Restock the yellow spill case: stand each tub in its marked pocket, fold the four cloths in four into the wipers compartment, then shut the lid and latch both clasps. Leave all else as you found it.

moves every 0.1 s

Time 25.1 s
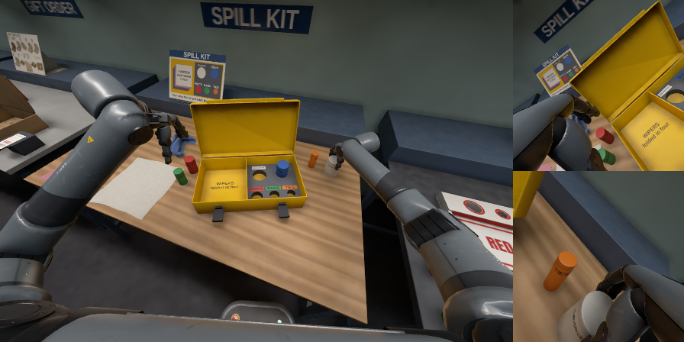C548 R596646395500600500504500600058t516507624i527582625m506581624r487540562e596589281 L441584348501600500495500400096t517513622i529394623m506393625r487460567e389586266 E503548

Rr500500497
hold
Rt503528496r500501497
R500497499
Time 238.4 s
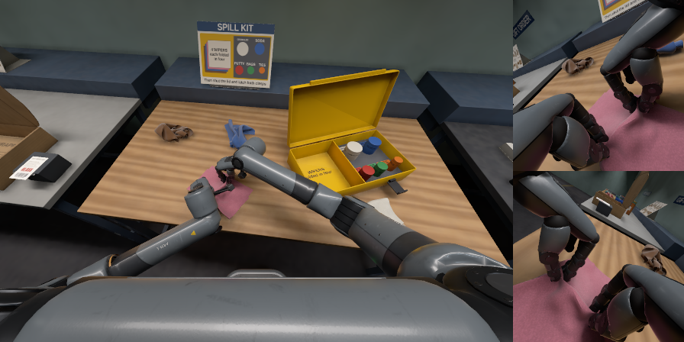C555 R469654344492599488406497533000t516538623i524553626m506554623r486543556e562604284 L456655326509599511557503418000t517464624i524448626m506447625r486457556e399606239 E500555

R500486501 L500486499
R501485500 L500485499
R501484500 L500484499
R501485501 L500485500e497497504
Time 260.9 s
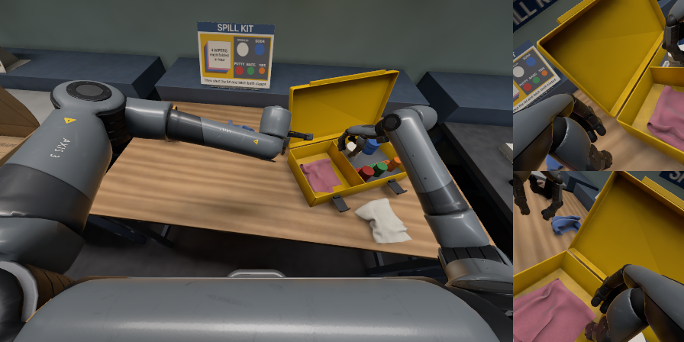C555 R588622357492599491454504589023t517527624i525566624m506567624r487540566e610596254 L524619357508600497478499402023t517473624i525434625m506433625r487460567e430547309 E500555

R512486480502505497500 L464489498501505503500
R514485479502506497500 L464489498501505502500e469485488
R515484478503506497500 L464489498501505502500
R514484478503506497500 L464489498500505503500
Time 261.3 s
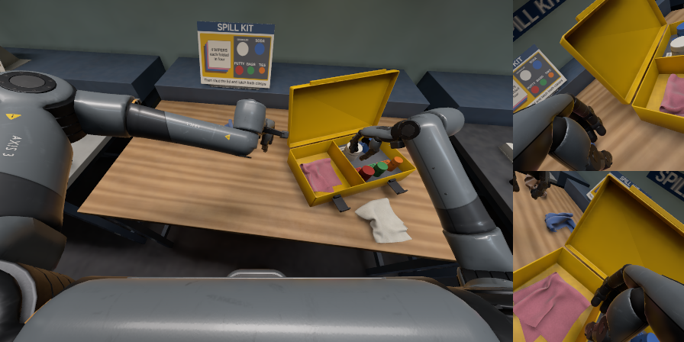C555 R594616348496600496462502592023t517527624i525566624m506567624r487540566e613596244 L508614356504600499471500404023t517473624i525434625m506433625r487460567e416541304 E500555

R513485479502506497500 L465490498500505503500
R511488483501505498500 L469491498501505502500
R509491486501504498500 L473493499501504502500
R507494490 L481495500e486492489
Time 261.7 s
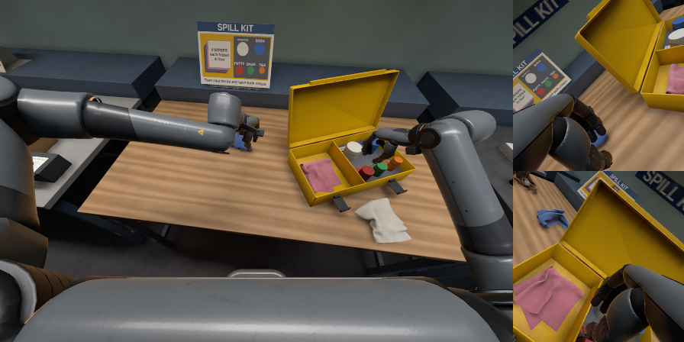C555 R599610340500600499470500595023t517527624i525566624m506567624r487540566e614595235 L495610355501600500464500407023t517473624i525434625m506433625r487460567e405537297 E500555

R505495494501502499500 L488497500500501501500e492493493
L494498500e498495497
Le499498499
hold
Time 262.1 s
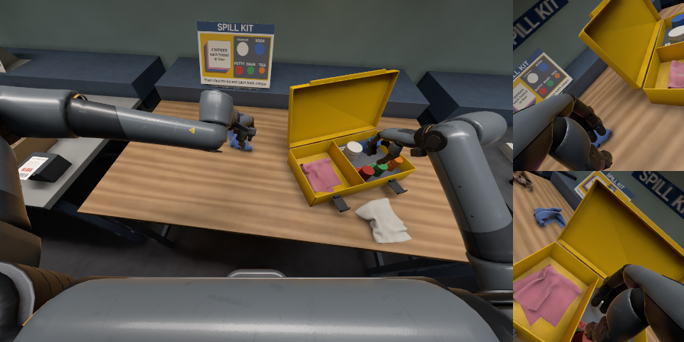C555 R601609339500600500471500596023t517527624i525566624m506567624r487540566e614595234 L491609355500600500463500407023t517473624i525434625m506433625r487460567e402535295 E500555

L500500500
hold
R500500499 L502499503501500500500
L505497512503500500500e503508504
L508495523505499500500e508515508
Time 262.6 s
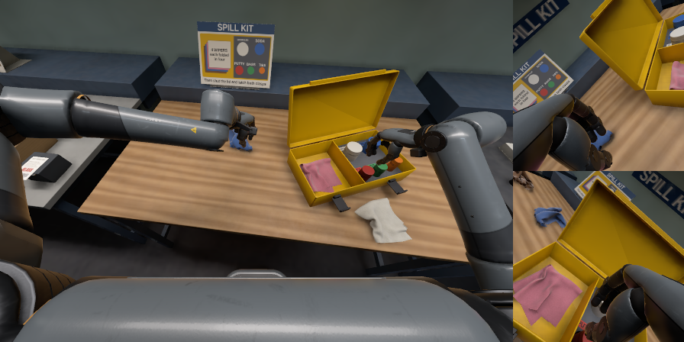C555 R601609339500600500471500596023t517527624i525566624m506567624r487540566e614595234 L492608357500600502463502407023t517473624i525434625m506433625r487460567e403536296 E500555

L511493535507498499500e512522511
L513491544509496498500e515531513
L510491550509493497500e518539512
L503495553508490497500e520545509
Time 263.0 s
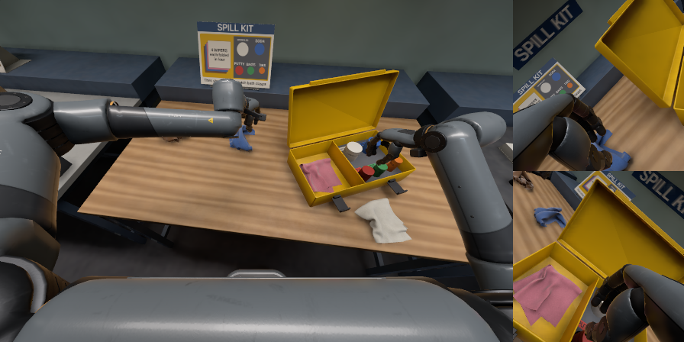C555 R601609339500600500471500596023t517527624i525566624m506567624r487540566e614595233 L497605376502599513469513406023t517473624i525434625m506433625r487460567e410548301 E500555

L493502553506487497500e523550506
L481512549503483497500e523552500
L468527542500481497500e522553495
L459539532496480498500e522550491
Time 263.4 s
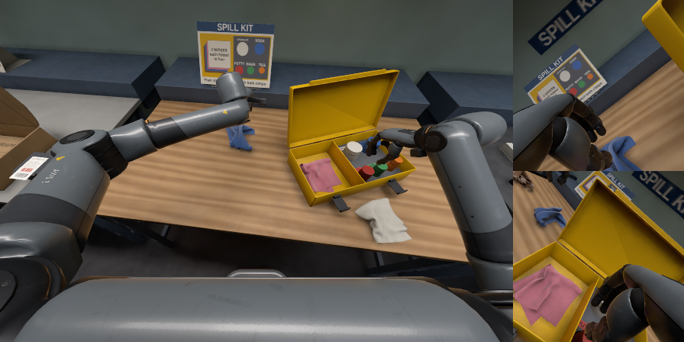C555 R601609339500600500471500596023t517527624i525566624m506567624r487540566e614595233 L492608395502598518489518402023t517473624i525434625m506433625r487460567e420570302 E500555

L455549519493480499500e521545488
L457554507491482499500e518539486
L463551498491486500500e515531487
L472541494492489501500e512522490
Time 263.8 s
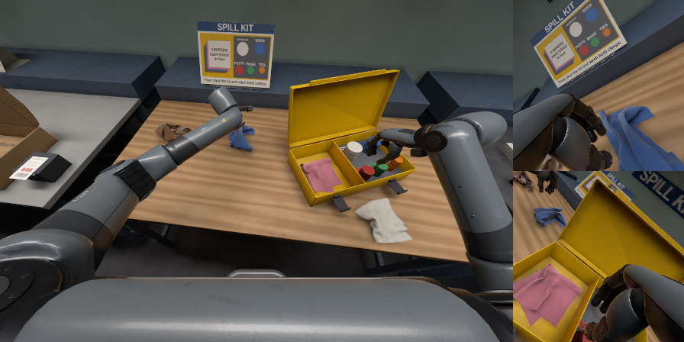C555 R601609338500600500471500596023t517527624i525566624m506567624r487540566e614595233 L473631401501600504517504402023t517473624i525434625m506433625r487460567e428586297 E500555

L484525495495493501500e508512494
L493511497
hold
hold
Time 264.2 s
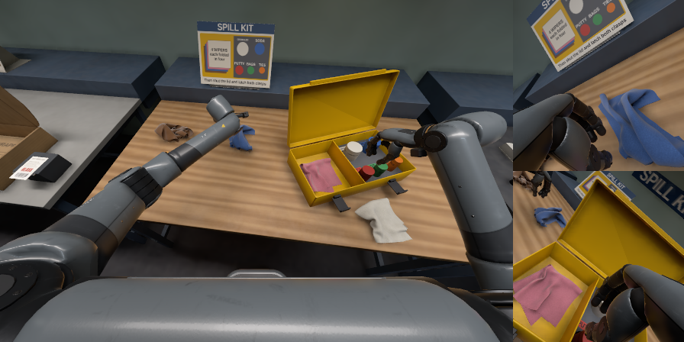C555 R601609339500600500471500596023t517527624i525566624m506567624r487540566e614595233 L468638399500600500523500403023t517473624i525434625m506433625r487460567e430589295 E500555

hold
R495500500 L500502501t500501500i500498500m500499500
R489500499500501500500 L501504502t500507500i501493500m500493500
R481501499500502500500 L501506503t500512500i501488500m500488500
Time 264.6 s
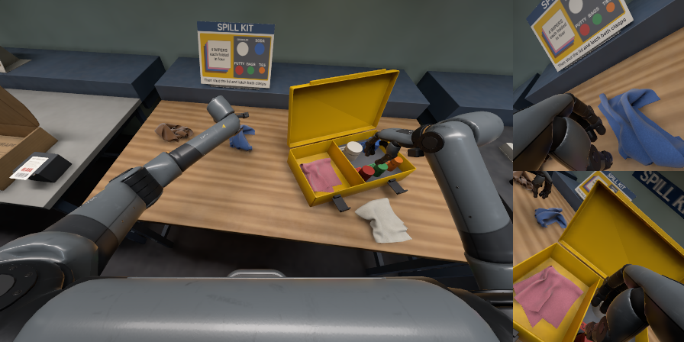C555 R598609338500600500472500596023t517527624i525566624m506567624r487540566e614596234 L468639400500600500523500403027t517475624i526431625m506431625r487460567e430589296 E500555

R474502499500503500500 L500508503
R466502498500503500500 L500509503
R459502498500503500500 L500510504501500500500
R454502498500504500500 L501510504
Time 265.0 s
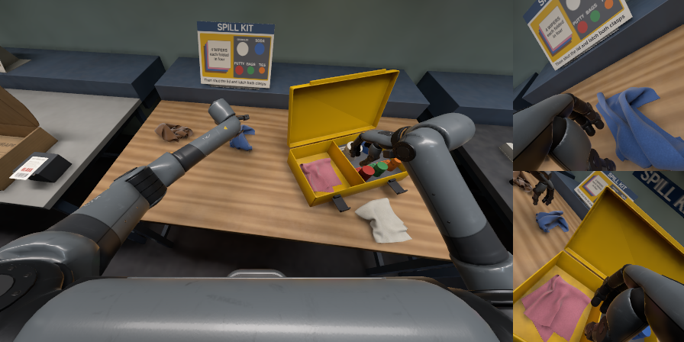C555 R584610338500600500476500597023t517527624i525566624m506567624r487540566e612598235 L468642401500600500523500403047t517485624i526421625m506421625r487460567e432589296 E500555

R452503498500505500500 L500510504
R451504500501505501500 L500509504
R451505502501506501500 L501509504
R451507506502506500500 L501510504
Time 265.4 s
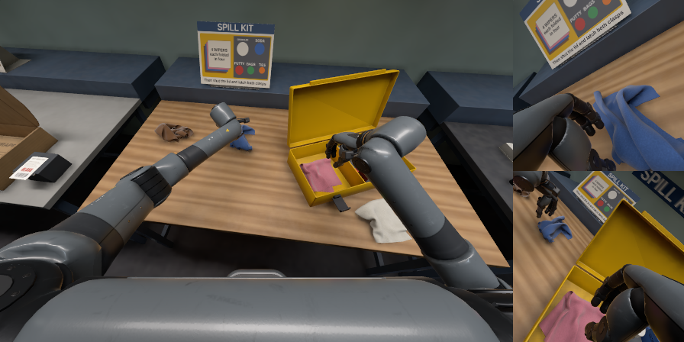C555 R563612338500600501484499599023t517527624i525566624m506567624r487540566e608601242 L469647403500600501523501403047t517485624i526421625m506421625r487460567e435589297 E500555

R452509509503506500500 L500511503501500501500
R454510512504507500500 L500511502
R455511514505508500500 L500510502
R455512516505508501500 L500510502
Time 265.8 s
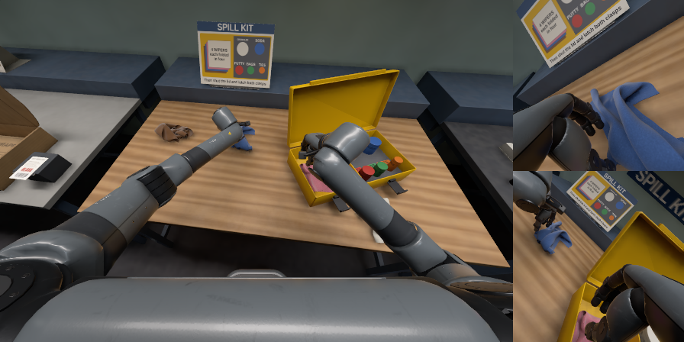C555 R545615342501600505494495600023t517527624i525566624m506567624r487540566e599606254 L469651404499600502523502403047t517485624i526421625m506421625r487460567e439590297 E500555

R457513518505507501500 L500510501
R459513518506507500500 L500509501
R463512516505506500500 L500508500
R469510513504505500500 L501507500
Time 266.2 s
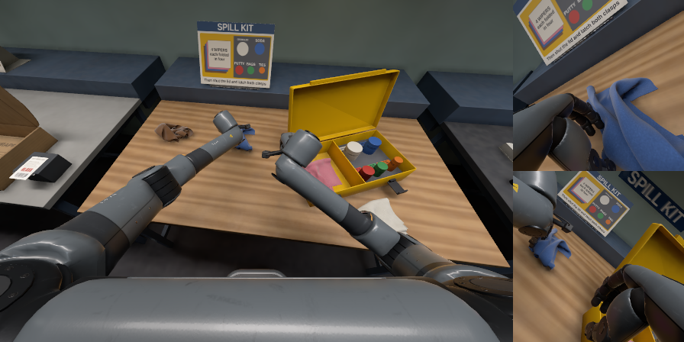C555 R527621350502599512505488599023t517527624i525566624m506567624r487540566e586610264 L469655405499600502523502403047t517485624i526421625m506421625r487460567e441590297 E500555

R475508510504505500500 L500507499
R482505507 L500506500
R489503505502502501500 L500505500
R495502502
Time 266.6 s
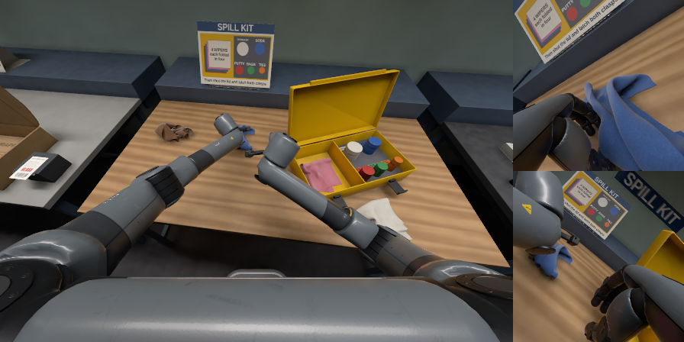C555 R517624354503599516510483598023t517527624i525566624m506567624r487540566e579611267 L469658405499600502523502403047t517485624i526421625m506421625r487460567e443590297 E500555

hold
hold
hold
L500502499
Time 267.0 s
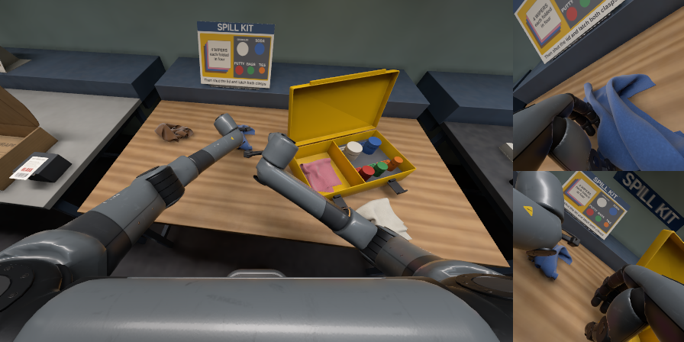C555 R516624354502598517511483598023t517527624i525566624m506567624r487540566e579612267 L469658405499600502523502403047t517485624i526421625m506421625r487460567e443590297 E500555

L500505500
L500506500
L500505500
L500505500
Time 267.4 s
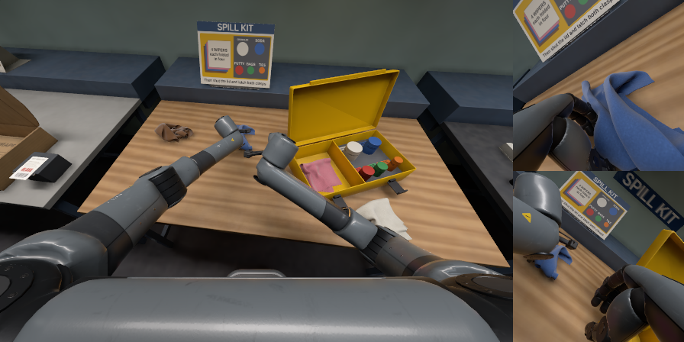C555 R516624354502598517511483598023t517527624i525566624m506567624r487540566e579612267 L469661404499600502523502403047t517485624i526421625m506421625r487460567e444590297 E500555

L500505500
hold
hold
hold
Lt500495500i500503500m500503500
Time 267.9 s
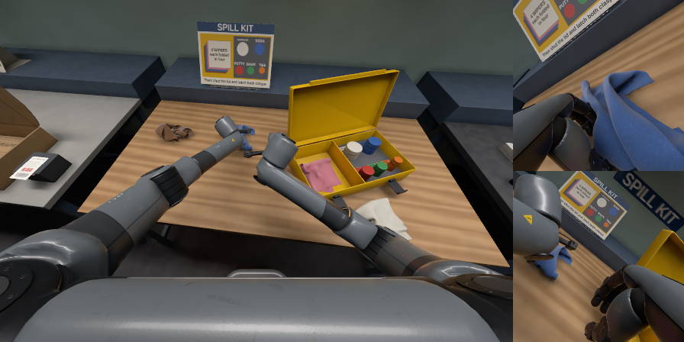C555 R516624354502598517511483598023t517527624i525566624m506567624r487540566e579612268 L469661405499600502523502403047t517485624i526421625m506421625r487460567e446590298 E500555

Lt500493500i500505500m500506500
hold
R500500501 Lt500494500i500505500m500506500
Lt500494500i500505500m500506500
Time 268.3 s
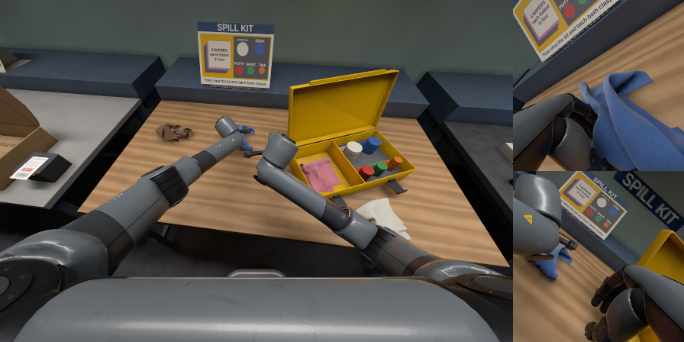C555 R516624355502598517511483598023t517527624i525566624m506567624r487540566e579612268 L469661405499600502523502403038t516482624i526426625m506428625r487460567e445590298 E500555

Li500505500m500506500
Lt501493500i500505500m500506500
Lt501493499i500505500m500506500
Lt501492499i500505500m500506500
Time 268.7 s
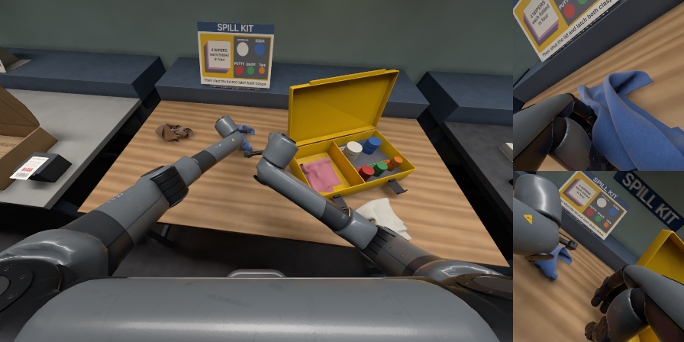C555 R516624355502598517511483598023t517527624i525566624m506567624r487540566e579612268 L469661405499600502523502403026t517477624i525433625m506436625r487460567e446590298 E500555

Lt500492499i500505500m500506499
Li500505500m500506500
Lt500496500i499505500m500505500
Lt500496500i499506500m500505500
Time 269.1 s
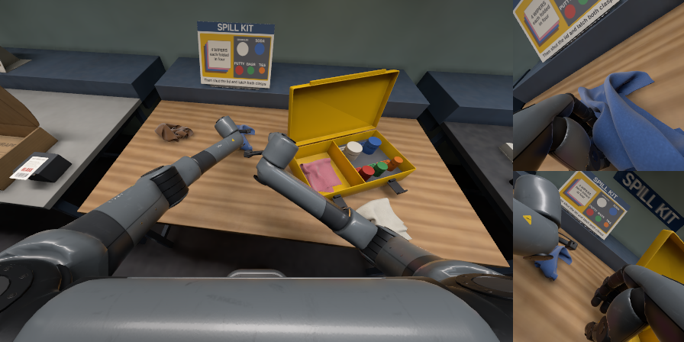C555 R516624355502598517511483598023t517527624i525566624m506567624r487540566e579612268 L469661405499600502523502403014t517471623i525438625m506443625r487460567e446590298 E500555

Lt500496500i499506500m500506500
Lt500495500i499506500m500506500
Lt500495500i499507499m500506499
Lt500495500i499507499m500505499
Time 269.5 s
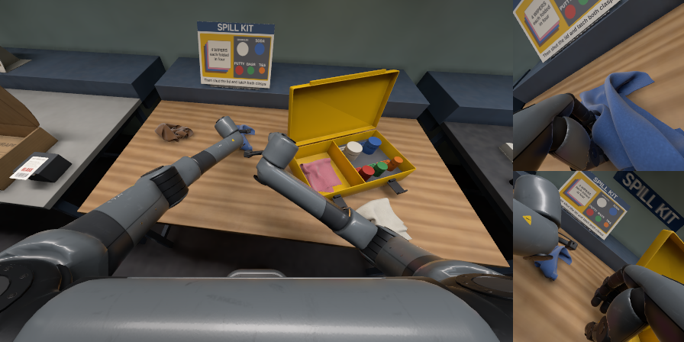C555 R516624355502598517511483598023t517527624i525566624m506567624r487540566e579612268 L469661405499600502523502403002t517466624i524446625m506450625r487460567e445590298 E500555

Lt500494500i499506499
Lt500497500i499506499
Lt501495499i500503499
Lt501490497i500506498m500506497r500500498
Lt501487496i499507498m500508497r500500497
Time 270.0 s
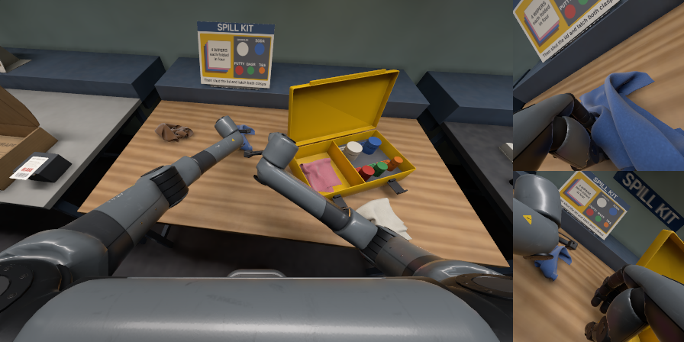C555 R516624355502598517511483598023t517527624i525566624m506567624r487540566e579612268 L469661405499600502523502403000t517465624i524448625m506450625r487460566e445590298 E500555

Lr500500497
Lr500500497
Lt501487496r500500497
Lr500500497
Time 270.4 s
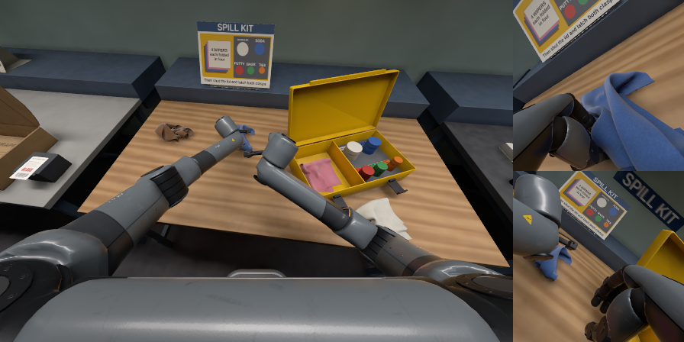C555 R516624355502598517511483598023t517527624i525566624m506567624r487540566e579612268 L469661405499600502523502403000t517465624i524448625m506451626r487460563e445590298 E500555

Lr500500497
hold
Lr500499497
hold
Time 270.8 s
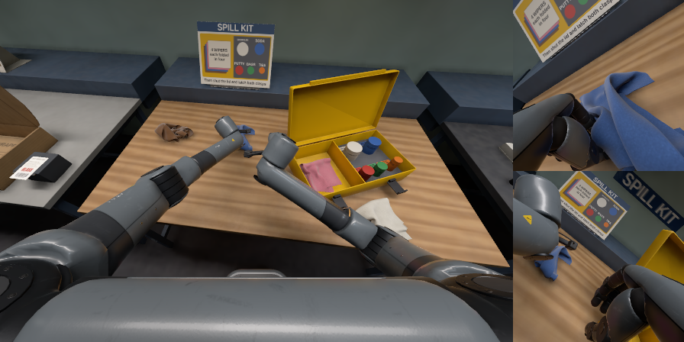C555 R516624355502598517511483598023t517527624i525566624m506567624r487540566e579612268 L469661405499600502523502403000t517465624i524448625m506451626r487459559e445590298 E500555

hold
Lr500499499
hold
Lr500499499
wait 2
L498501499t502482494i499509496m500508495r500500501
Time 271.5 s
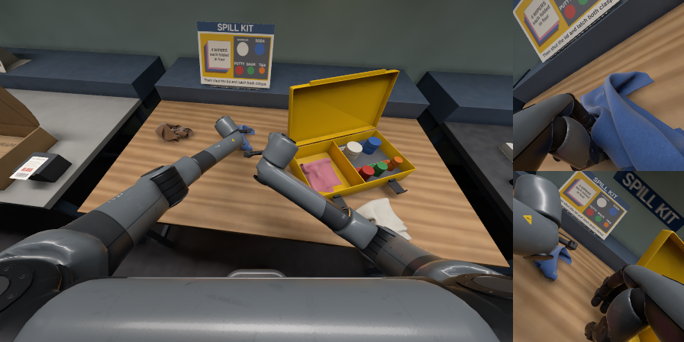C555 R516624355502598517511483598023t517527624i525566624m506567624r487540566e579612268 L469661405499600502523502403000t517465624i524448625m506451626r486458556e445590298 E500555

L497498499t502479493i499510496m500510494
L496495500
L495492500i499511496
L495492499500501500500r500500499
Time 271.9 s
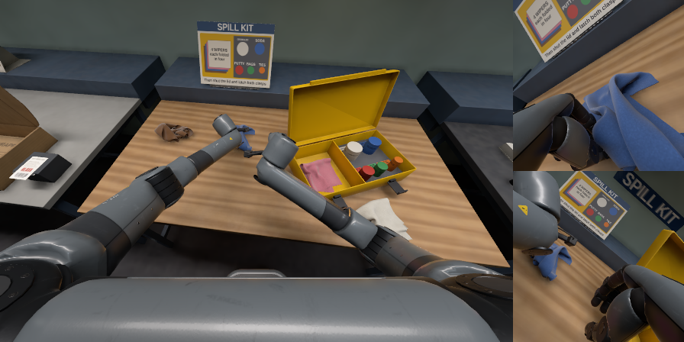C555 R516624354502599517511483598023t517527624i525566624m506567624r487540566e579612267 L467659405499600502523502403000t517465624i524448625m506451625r486458557e443590297 E500555

L495493499500502500500
L492495498500503500500
L490496497500504500500
L487496496499505500500
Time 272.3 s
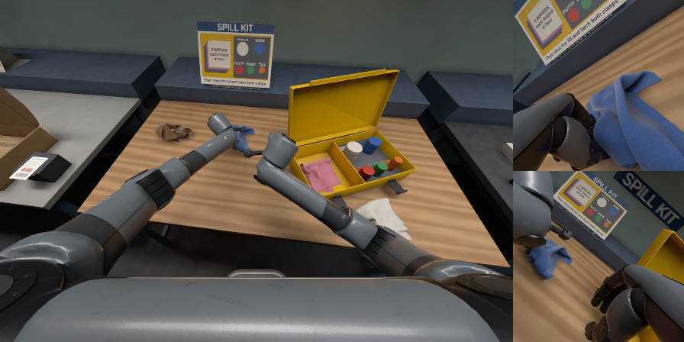C555 R516624354502598517511483598023t517527624i525566624m506567624r487540566e579612267 L463656404499600502518502402000t517465624i524448625m506451625r486458556e437591296 E500555

L486495495499507499500
L484496494499508499500
L483495494500508500500e476499494
L483496494500507500500e477498494
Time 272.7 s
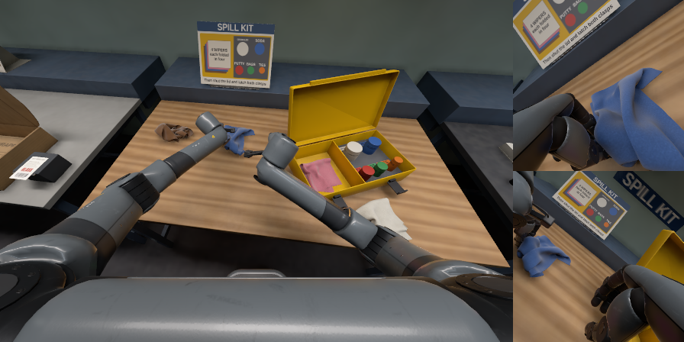C555 R516624354502598517511483598023t517527624i525566624m506567624r487540566e579612267 L456655401499600501507501400000t517465624i524448625m506451625r486458556e428592293 E500555

L484496494499507500500
L484495494499507500500
L484495494499507499500
L484495494500508499500
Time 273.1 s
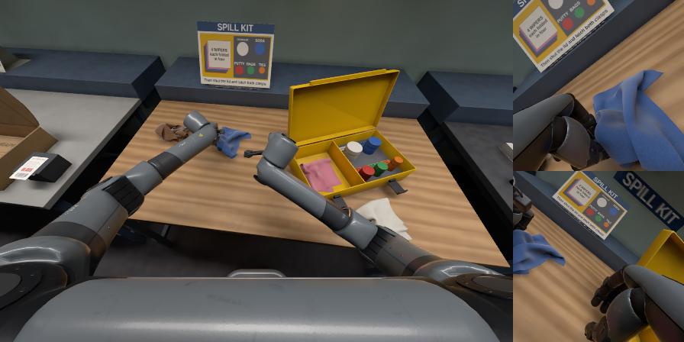C555 R516624354502598517511483598023t517527624i525566624m506567624r487540566e579612267 L450652398500600500496500400000t517465624i524448625m506451625r486458556e419591290 E500555

L485496495500507500500
L487497496499506500500
L491497497499504500500
L496498498500502500500
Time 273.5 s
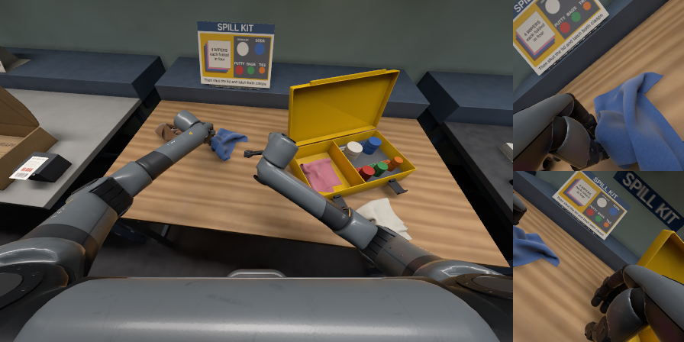C555 R516624354502598517511483598023t517527624i525566624m506567624r487540566e579612267 L445651397500600500489500401000t517464624i524448625m506451625r486458556e414589288 E500555

hold
hold
hold
R500499499501501501500t500498500i500502500m500502500 L500496500
R500499497501502503500t500493500i501508500m500508500 L500490499501501500500
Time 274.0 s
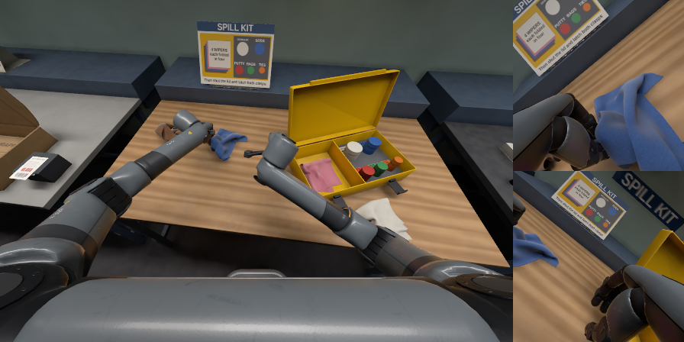C555 R516624354501598518512482598026t517526624i525567624m506568624r487540566e579612267 L445650397500600500488500401000t517464624i524448625m506451625r486458556e413589288 E500555

R500498495502502506500t500491500i501509500m500509500 L501483498503501499500
R501497494503503508500 L502478496503501499500
R501497492503504509500t500497500 L502473495504501500500
R500497492504505510500 L502469496505501500500
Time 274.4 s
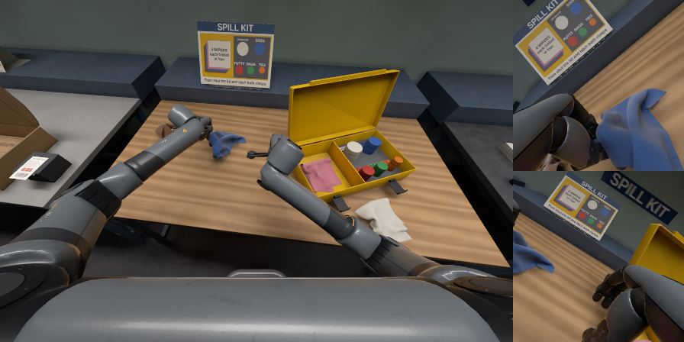C555 R516623352490597522519480596041t517518624i526575624m506576624r487540566e580614262 L446640395500600506487506401000t517464624i524448625m506451625r486458556e409588285 E500555

R500497492504505511500 L503468496505502499500e485492494
R501498492504505511500 L503468495504502499500
R501498491504505511500 L503468495504502499500
R501498491504504511500 L503468496505502499500
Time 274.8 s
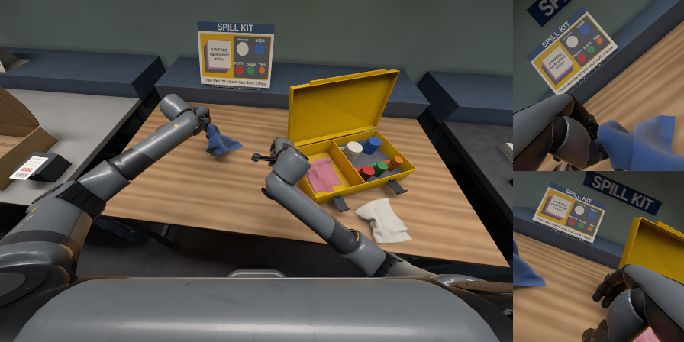C555 R516622349478593528529479593042t517518624i526576624m506576624r487540566e580616253 L447628394502599512484512402000t517464624i524448626m506451625r486458556e403585283 E500555

R500497491504504511500 L503467495505502499500
R500497491504505511500 L503467494505501499500
R500497491504505511500 L504468493506501499500
R500498492504505511500 L505469493506502498500
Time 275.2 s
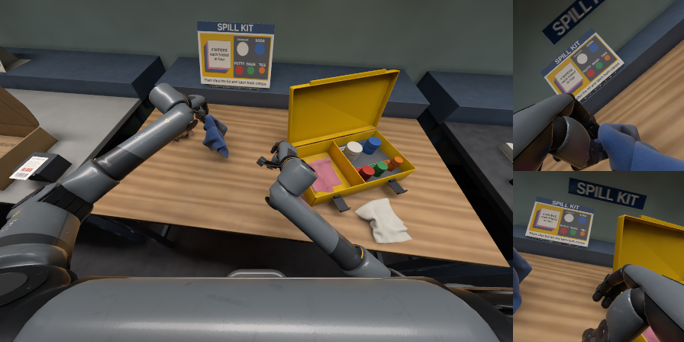C555 R516620345463586536540479589042t517518624i526576624m506576624r487540566e580618244 L449612391504598522482522404000t517464624i524448626m506451625r486458556e399583280 E500555

R501498492504505511500e501502480 L505469492506502498500
R501498492504505510500 L506469491507502499500
R500498491504504511500 L506470490507502499500
R499498491504504511500 L507471489507502498500e491494493
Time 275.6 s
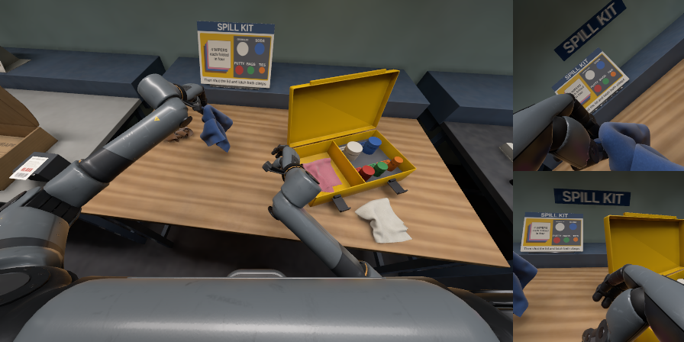C555 R515619342454578543548481586042t517518624i526576624m506576624r487540566e580619235 L451600388506595530480531407000t517464624i524448626m506451625r486458556e395582277 E500555

R500498491504505511500 L507470489508501498500
R500498492504505511500 L508471488508501498500
R500498492504505511500 L509472487508502498500
R500498491504505511500 L510472487509502498500
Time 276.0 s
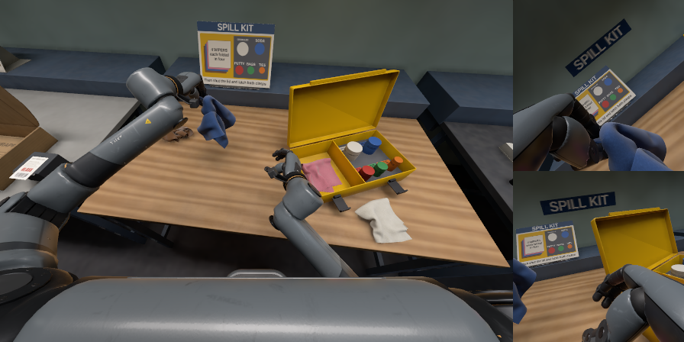C555 R515618339445567551557485581042t517518624i526576624m506576624r487540566e577620225 L455587383510591541479542412000t517464624i524448626m506451625r486458556e392580274 E500555

R499498491504504511500 L510472486510502497500
R499498491504504511500 L510473486510502497500t502480493
R500498492504505511500 L510473486509501498500
R500498492504505511500e490497479 L510473485509501498500
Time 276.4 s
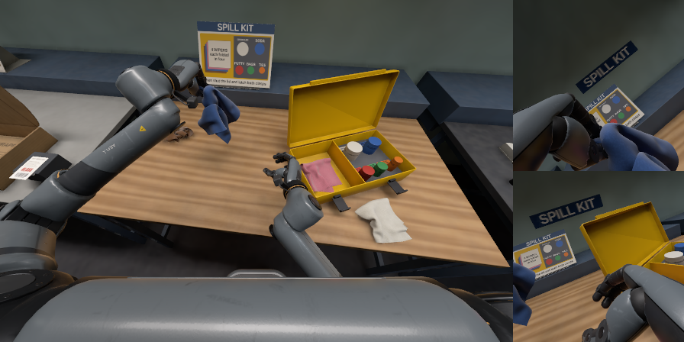C555 R515616335439552559565491575042t517518624i526576624m506576624r487540566e573619215 L460573377515582555479557420000t517464624i524448626m506451625r486458556e391582270 E500555

R499499492504505510500e490496479 L510474485509502497500
R499499492504505511500 L510474486509502497500
R499499492504504510500 L509477488508501498500
R500499493503503508500 L507481490507501498500
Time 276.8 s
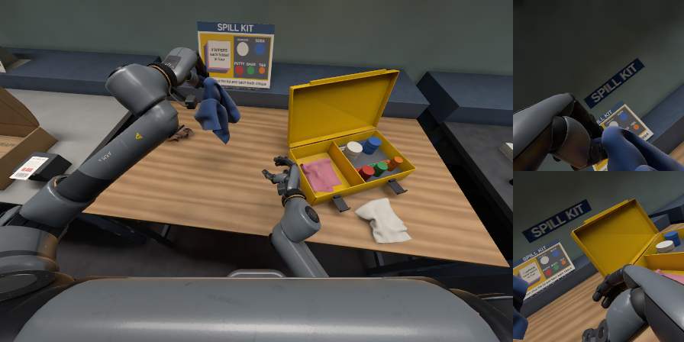C555 R514615331436539566571497570042t517518624i526576624m506576624r487540566e567617206 L464563372519574564480567429000t517464624i524448626m506451625r486458556e391584269 E500555

R500499496502502506500e495497491 L505486493506501499500
R500499498501502504500e501499497 L504491495504501499500
R500500499501501502500
hold
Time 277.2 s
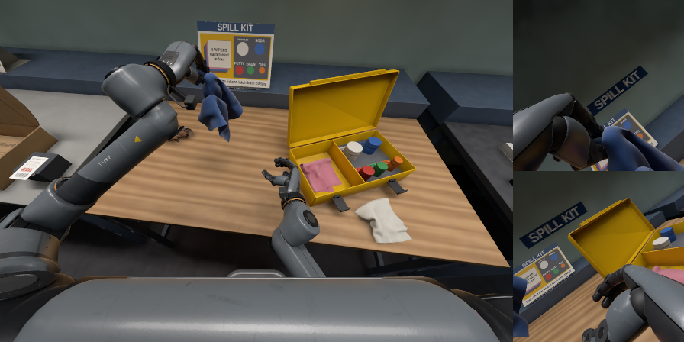C555 R514615330435535568573500569042t517518624i526576624m506576624r487540566e566616203 L465559370520571568480571432000t517464624i524448626m506451625r486458556e391586268 E500555

L500500500
hold
hold
hold
